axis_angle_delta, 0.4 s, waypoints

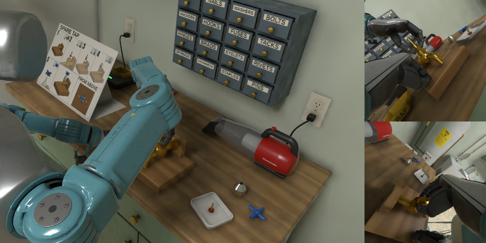R 520 -61 133, 0 0 -100, -23 -97 0, 17, tips 16 29 124, 23 61 125, 6 62 125. L 461 8 50, 42 -25 -88, -75 45 -48, 0, tips 14 -47 122, 20 -53 126, 4 -49 125. Base. Camera -94 -546 713, 69 47 -55, 61 -78 11

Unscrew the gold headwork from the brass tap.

right position: 0.1 0.0 -0.1; rotation: 0.00 0.01 1.00 24.3; gripper: 0.3; thumb: 0.0 1.5 -0.5; index: -0.1 -0.8 -0.2; middle: 0.0 -0.8 -0.3
left position: 0.1 0.1 -0.9; rotation: 0.36 0.90 0.25 1.0; thumb: 0.3 -1.1 -0.4; index: 0.1 1.5 -0.6; middle: 0.1 0.5 -0.2
base: 0.0 0.0 0.0
